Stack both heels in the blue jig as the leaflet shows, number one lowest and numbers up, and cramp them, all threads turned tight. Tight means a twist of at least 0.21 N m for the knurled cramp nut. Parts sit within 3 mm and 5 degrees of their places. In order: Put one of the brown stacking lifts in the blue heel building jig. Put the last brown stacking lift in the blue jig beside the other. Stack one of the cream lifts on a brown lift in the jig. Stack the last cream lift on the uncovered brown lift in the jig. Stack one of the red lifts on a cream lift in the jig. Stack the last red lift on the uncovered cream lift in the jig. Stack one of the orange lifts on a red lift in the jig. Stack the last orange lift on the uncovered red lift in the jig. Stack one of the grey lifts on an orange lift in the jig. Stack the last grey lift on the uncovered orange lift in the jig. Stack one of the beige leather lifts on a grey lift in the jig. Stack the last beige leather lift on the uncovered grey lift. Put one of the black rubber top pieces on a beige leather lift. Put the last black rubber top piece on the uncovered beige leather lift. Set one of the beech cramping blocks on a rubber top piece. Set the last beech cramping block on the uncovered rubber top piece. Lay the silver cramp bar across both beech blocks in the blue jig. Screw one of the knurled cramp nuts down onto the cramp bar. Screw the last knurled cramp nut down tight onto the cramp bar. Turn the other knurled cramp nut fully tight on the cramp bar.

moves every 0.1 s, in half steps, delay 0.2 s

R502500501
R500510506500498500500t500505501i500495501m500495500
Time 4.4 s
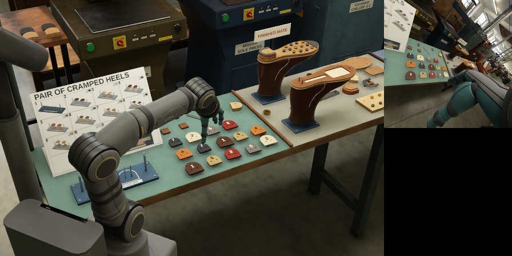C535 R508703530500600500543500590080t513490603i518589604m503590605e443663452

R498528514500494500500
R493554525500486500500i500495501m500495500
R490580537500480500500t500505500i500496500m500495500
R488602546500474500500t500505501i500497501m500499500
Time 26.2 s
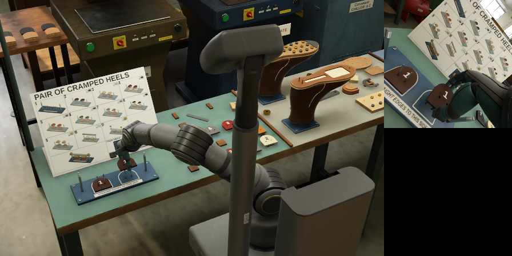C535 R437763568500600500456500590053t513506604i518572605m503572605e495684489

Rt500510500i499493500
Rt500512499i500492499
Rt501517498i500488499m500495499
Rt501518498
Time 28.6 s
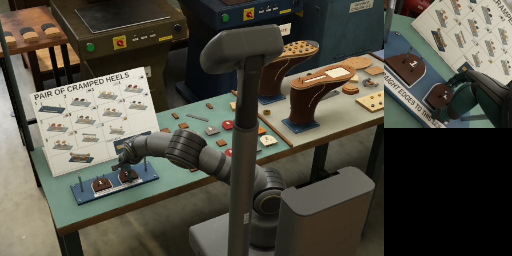C535 R437776568500600500457500590057t513504604i518574605m503574605e491689492

R501478502m500509500
R501456502t500497500m500506500
R501424502m500501500e517476482
R506402502m500498500
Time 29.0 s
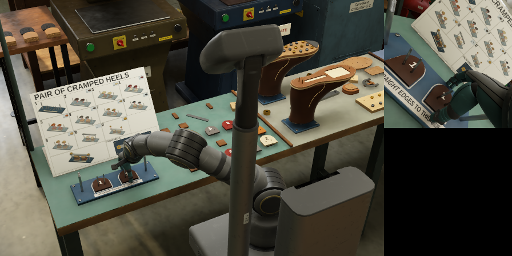C535 R437773568500600500457500590069t513498604i518579605m503582605e492688491

R524392510
R553400520
R584430535
R609460543
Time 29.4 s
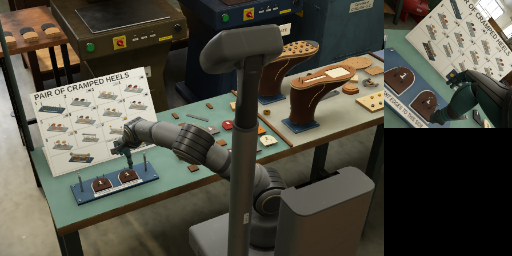C535 R441755569500600500457500590068t513499605i518580605m503580605e499680488

R624484549501502498500
R627494550
R630500549
R630500549498502499500
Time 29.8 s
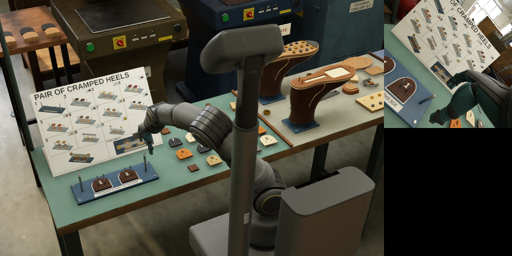C535 R461750577500600501457500590068t513499605i518580605m503580605e510671493

R627500550
R627500550
R627500550500502500500
R627500550
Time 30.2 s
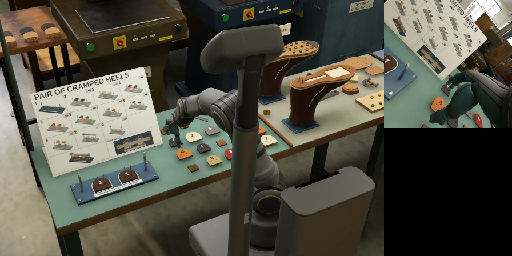C535 R484750586500600500458500591068t513499605i518580605m503580605e524665501

R627498550500502500500e538496527
R627500550
R627500550501502498500
R629500551
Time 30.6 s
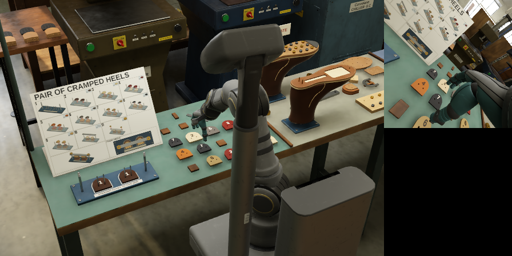C535 R507750595500600500459500591068t513499605i518580605m503580605e532664506

R627500550500502500500
R628500548
R627504550
R626512548
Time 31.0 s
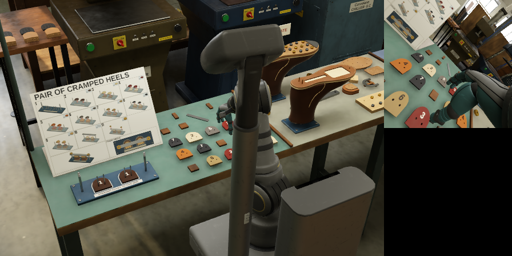C535 R530750604500600500460500592068t513499605i518580605m503580605e535665513

R622530547501502498500e509536575
R616548545e514544580
R601566541e522552582
R588578534502502501500e530554576
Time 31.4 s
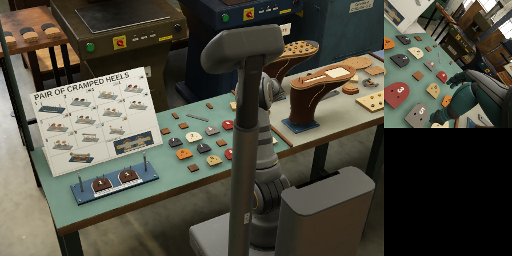C535 R551755612500600499460501592068t513499605i518580605m503580605e537671526

R564574523
R543562516
R522542510
R511526505
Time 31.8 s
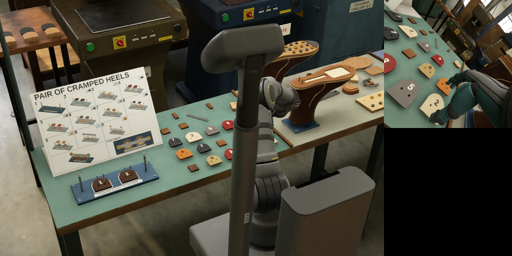C535 R564768617500600500461500592068t513499605i518580605m503580605e541680538

hold
hold
hold
hold
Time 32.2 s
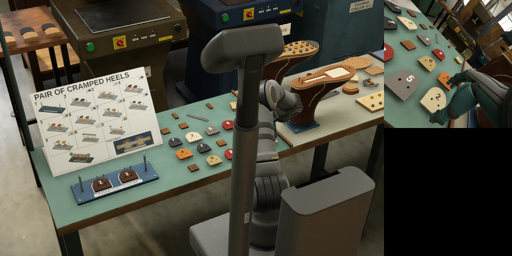C535 R566771618500600500461500592068t513499605i518580605m503580605e542682540

hold
R498500499
R496500499
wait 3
R500514500t500502500i500498500m500498500
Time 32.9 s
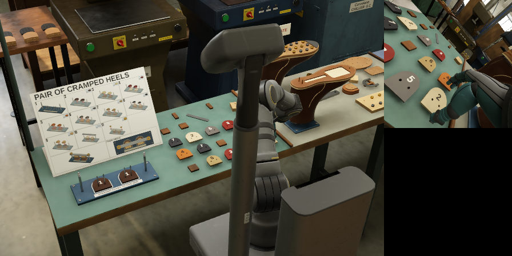C535 R565771617500600500461500592068t513499605i518580605m503580605e542682540

R500530500498500499500t500505501i500495501
R500538500t500502500i500498500
R500534500
R500520500
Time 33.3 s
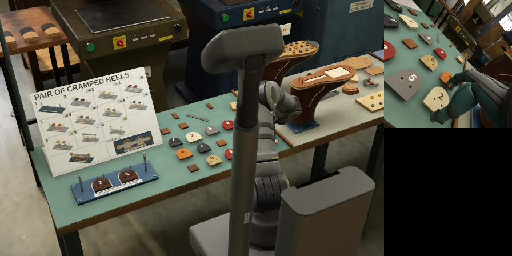C535 R565775617500600499461501592062t513502605i518576606m503578605e543684541

hold
hold
R500500500
hold
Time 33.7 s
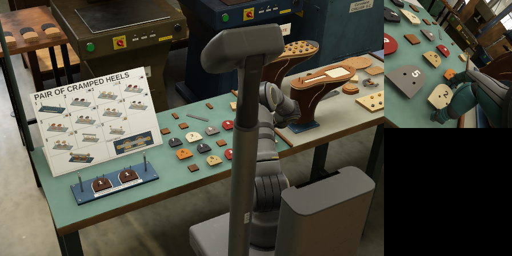C535 R565778617500600499461501592064t513501605i518577605m503578605e543685542

R500500500t500502500i500496500m500497500
Rt500505500i500494500m500495500
R500502500i500494500m500495500
Rt500505500m500495500
R500500500t500501500m500499500
R500492500t500510500i500492500m500498500
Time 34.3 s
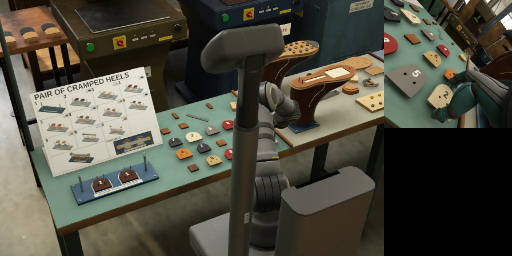C535 R565778617500600499461501592054t513505605i518572605m503573605e543685542

R498480499t501521498i499485499m500494499
R490458497t502528496i499481498m500492499
R479438492t502526496i499483498
R458416485t502524496i499482498m500492499
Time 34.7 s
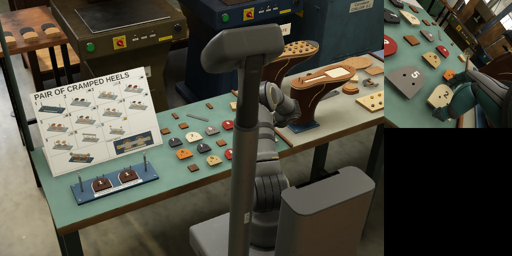C535 R565775617500600499461501592051t513507605i518570605m503571605e543683541

R442404476t501521497i499485498m500493499
R421406469500498500500t501517498i499487498m501494499
R408416463t501514499i500489499m501495500
R393438457t501512499i500491499m501496499e474456417
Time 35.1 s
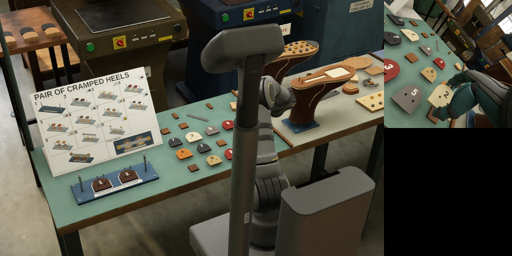C535 R555759613500600500461500592051t513507605i518570605m503571605e538673530

R384460453t500510500i500492500m500497500e479464422
R378480451t500509500i499493500
R376492451499498502500m500498500
R375498450t501513499i499491499m500497499
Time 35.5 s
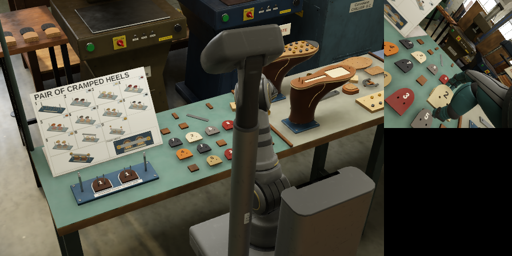C535 R536751605500600500461500592052t513506605i518570605m503571605e535666515

R375498450t501518498i500488499m500495499
R375498450498498499500t501520498i500487499
R375498450t501518498
R375500450500498500500t501516499i499489499
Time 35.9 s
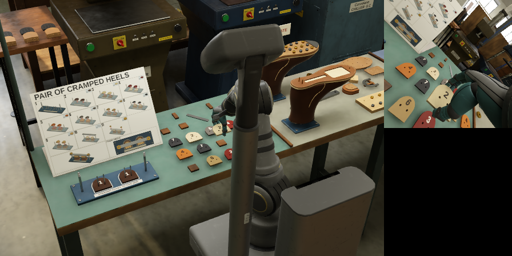C535 R513750596500600500460500592051t513507605i518570605m503571605e534663507

R375500450499498502500t501515499m501496500e459504468
R375500450499498502500t501514499i499490499
R375498450t501513499
R375498450500498500500i499491499
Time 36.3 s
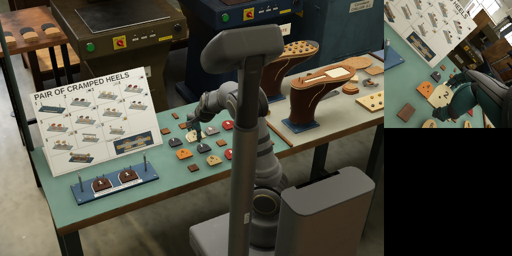C535 R491751587500600500459500591051t513507605i518570605m503571605e527664501

R375498450
R375500450
R375500450499498502500
R377500449
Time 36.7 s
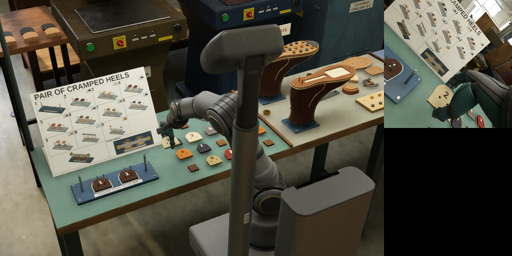C535 R468750578500600500458501591051t513506605i518570605m503571605e515668495

R376500451
R376500451502498501500t501512499m500497499
R375500450
R376502451i500492499e438562475
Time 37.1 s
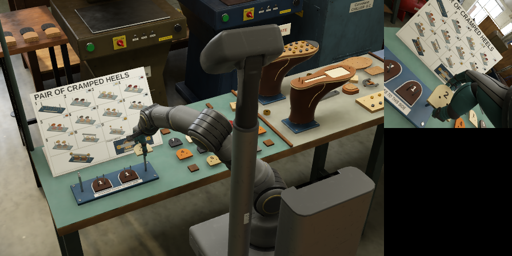C535 R446750569500600500457500590051t513506605i518570605m503571605e504676488

R378506451499498502500m500497500e440566484
R390524454
R404542462499498502500
R438554475t500511500
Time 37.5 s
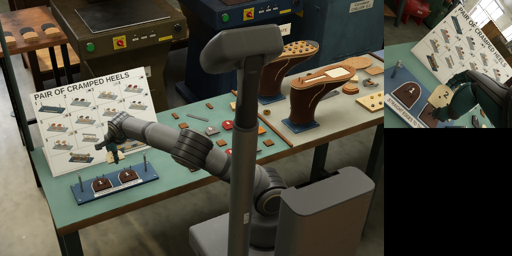C535 R424752560500600500456500590051t513506604i518570605m503571605e493687485

R470556488t500510500i499493500m501497500
R494542498t500509500m501498500
R500526500t501511500
R501510502t501513499i500491499m500496499
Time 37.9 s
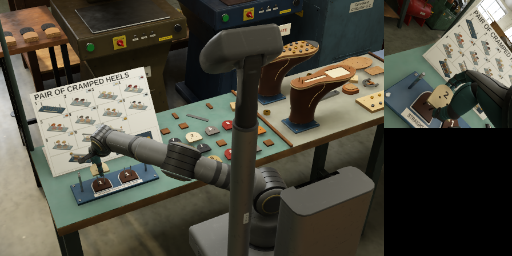C535 R415761557500600500456500590052t513506605i518570605m504571605e488695486

Rt501515499i500489499
Rt501516499m500495499
Rm500496500
Rt501515499i499490499
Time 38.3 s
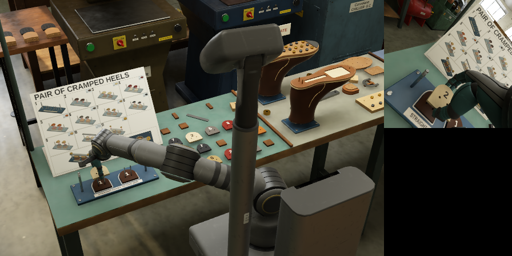C535 R415763557500600500456500590051t513506605i518570605m503571605e488696486

Rt501514499
hold
Rt501513499i499491499
R504498501m501497499
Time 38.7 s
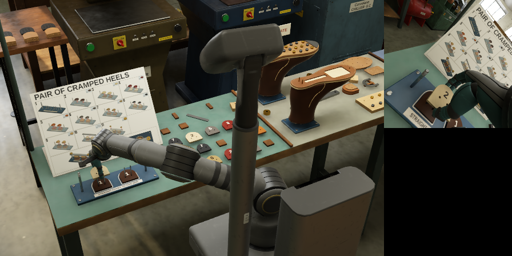C535 R415763557500600500456500590051t513506605i518570605m503571605e488696486

hold
Rt500512499
Rm500497500
R501500502
hold
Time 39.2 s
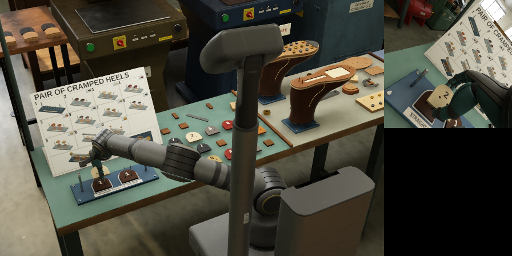C535 R416763557500600500456500590051t513506604i518570605m504571605e488695486

hold
R500502500i500492500
R500508500t501511500
R500514500
R499514502
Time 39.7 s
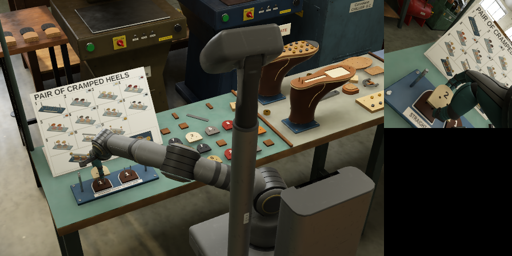C535 R416763557500600500456500590051t513506604i518570605m503571605e488696486

Rt501513499
Rt501515499i499490499m500496499
R502498501t501516499i499489499
hold
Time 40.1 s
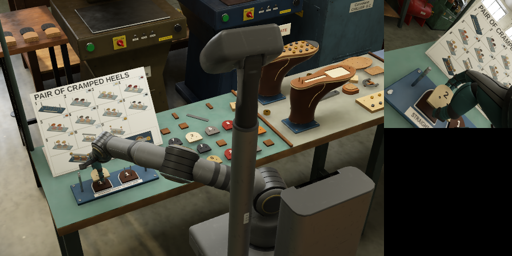C535 R415765557500600500456500590051t513506605i518570605m503571605e487697486

Rt501515499i500490499
R502510501t500507500i500495500m500498500
R501528502t500499500i499500500m500500501
R501546502i500501500m500501500
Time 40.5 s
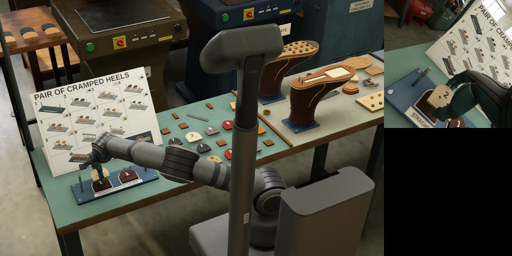C535 R415765557500600500456500590051t513506605i518570605m503571605e487697486

R501552502t500499500i500501500
R502544501
R502526501500500500500
Rt500501500
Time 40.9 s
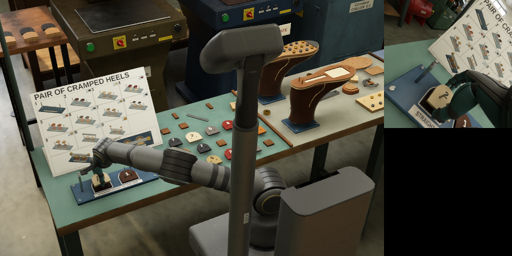C535 R415773557500600500456500590055t513504605i518572605m503572605e485700486

hold
hold
Rt501500500m500501500
R502496501t500494500i500508500m500508500
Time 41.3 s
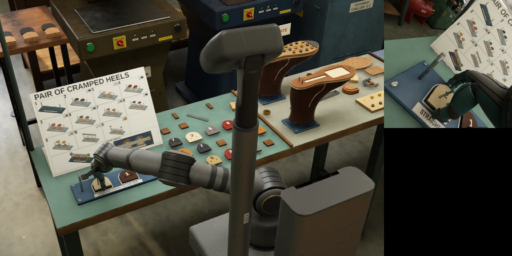C535 R415775557500600500456500590055t513504604i518572605m503572605e485701486

R502492501t500492500i500510500
R502478501t500495500
R501460502i500502500
R501432502t500501500
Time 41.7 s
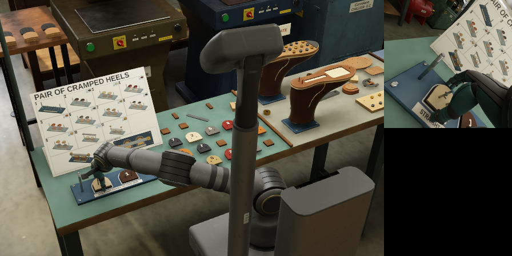C535 R415774557500600500456500590069t513498605i518581606m503580605e485700486

R503410503
R517400515i500499500
R537404532
R562430554e531452514
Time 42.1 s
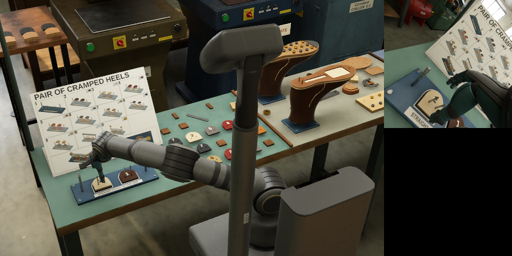C535 R416760558500600500456500590069t513499605i518580606m503580605e489694486

R583458569
R595482581
R598492584
R600498584
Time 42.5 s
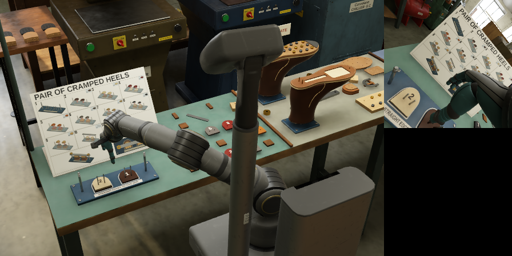C535 R429751569500600500456500590068t513499605i518580606m503580605e495685490

R600498584
R600500582
R600500584
R600498584
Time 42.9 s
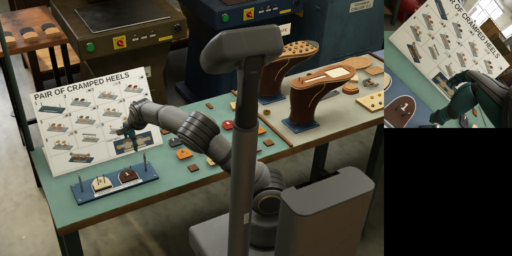C535 R446750584500600500456500590068t513499605i518580606m503580605e501679499

R600498584e533488554
R600498584
R598500582
R598506582
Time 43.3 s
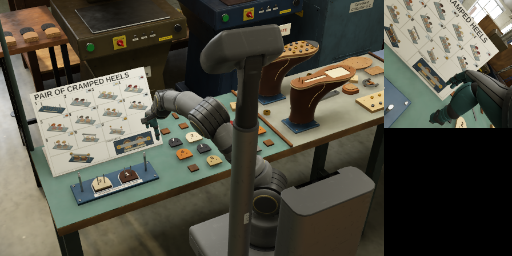C535 R464750598500600500456500590068t513499605i518580606m503580605e508676509

R596514581
R593532578
R586550574
R574568563
